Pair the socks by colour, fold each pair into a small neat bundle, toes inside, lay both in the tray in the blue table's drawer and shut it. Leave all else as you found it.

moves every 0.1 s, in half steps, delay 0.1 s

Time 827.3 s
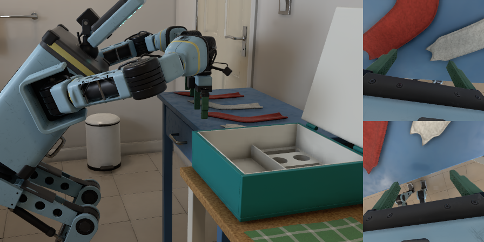C516 R517588594500600500516500401110e477547529 L510590687500600500517500401110e455547739

hold
R500496500 L500496500
R498486500e504510500 L498486500e504508500
R498474500e506510502 L498472498e504508496
R500464498e504500504 L500464500e502502494
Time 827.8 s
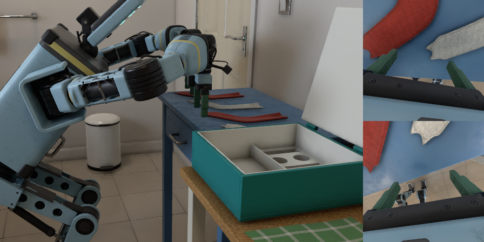C516 R516585594500600500517500401110e478547529 L510587687501600500517500401110e456548739

R500456498e502490506 L500456500e500492492
R500452500e500482508 L500452500500500498500e501482490
R498460500e500480508 L500458498e499480490
R500460500e498478506 L500460500e499476490
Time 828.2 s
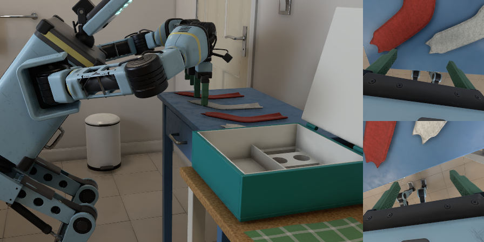C516 R516576594501600500517500401110e478545531 L510578687502600500517500401110e456546737

R500460498e498474506 L500460500e497472490
R500456500e498470506 L500456500e497468490
R500456500e498470506 L500456500e497468490
R500454500e498470508 L500454500e499470490
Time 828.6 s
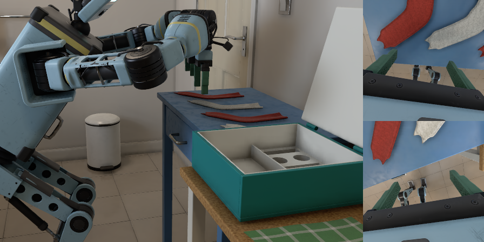C516 R516566594501600500517500401110e478540532 L510568687501600500517500401110e456540735

R500456500500502500500e498470508 L500456500e499470490
R500458500e498470506 L500458500e499468490
R500458500e498470508 L500458500e499468490
R502456498e500470508 L500454500e501468488
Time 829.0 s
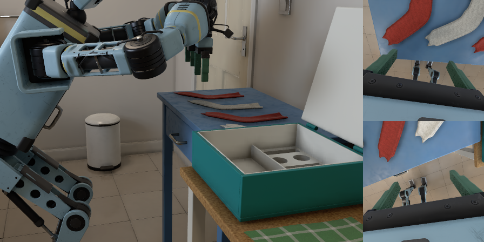C516 R516556594501600500516500401110e477533534 L510558687501600500517500401110e455533733

R500462500e500472508 L502460500e499472490
R500462500e500474508 L500462500e501474490
R500464500e500476508 L500464500e501476490
R500464500e500474508 L500464500e501476488
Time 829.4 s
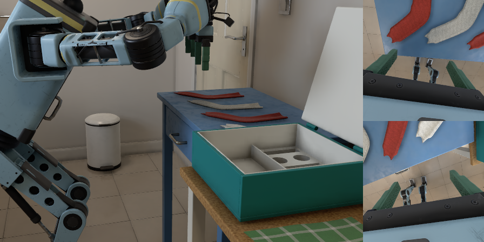C516 R516547594501600500516500401110e477527535 L510549687502600500517500401110e455527731

R500466500e498468506 L502466500e499472490
R500472500e496466502 L500472500500500502500e496470494
R500484500500500502500e496478502 L500484500e498480496
L500496500e498490500
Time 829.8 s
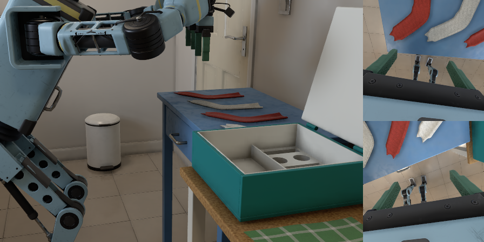C516 R516541594501600500517500401110e476520536 L510543687501600500517500401110e455521729

R502500500 Le500498500
L500500500
hold
hold
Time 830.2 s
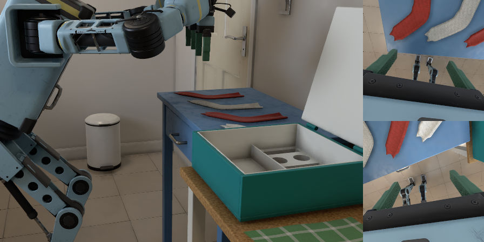C516 R517541594500600500517500401110e476520537 L510543687500600500517500401110e455520729

hold
B507501502
B518502506
B531504510
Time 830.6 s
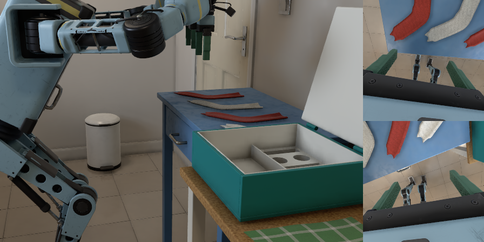C516 R518540595501600500517500401110e477520537 L510542688501600500517500401110e455520730

B542506513
B552507516
B558508519
B562508520
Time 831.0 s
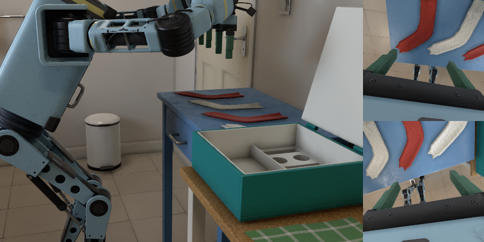C516 R538541607500600500521500402110e497520546 L527543699501600500521500402110e468520738

B563509520
R500500500 B562509520
B557508519
B549506516
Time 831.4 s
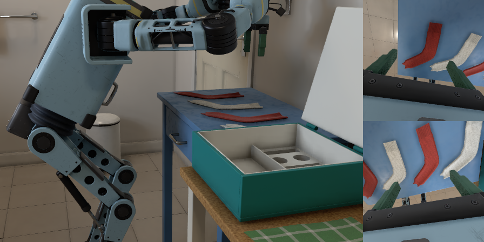C516 R565541626500600500527500404110e528520562 L549543717500600500527500404110e487520752

B540505513
B529504509
B517502506
hold
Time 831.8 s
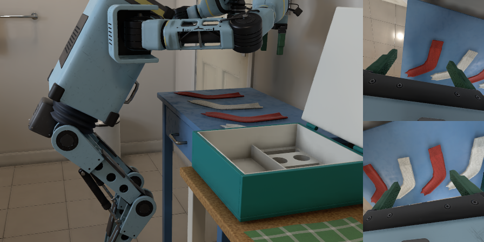C516 R581541638500600500530500405110e548520574 L561543728500600500531500405110e499520762

hold
hold
hold
hold
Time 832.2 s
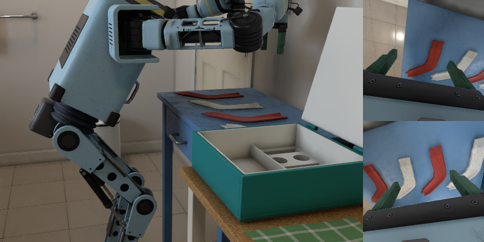C516 R580541638500600500531500405110e549520575 L560543728501600500531500405110e500520762

hold
hold
hold
E494513
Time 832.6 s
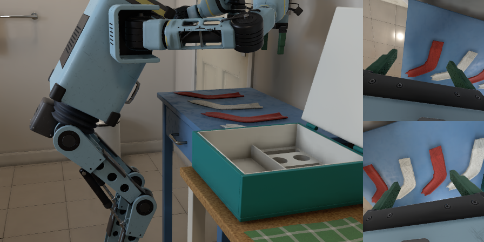C516 R581541638500600500531500405110e550520575 L561543729501600500531500405110e500520763

E485535
E477555
E476556
E484539
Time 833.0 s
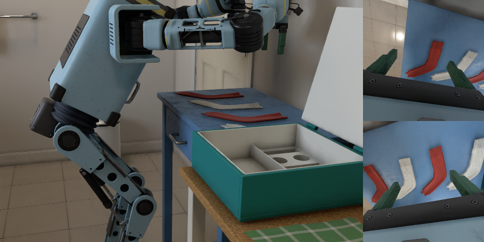C516 R581541638500600500531500405110e550520575 L561543729501600500531500405110e500520763

hold
hold
hold
hold
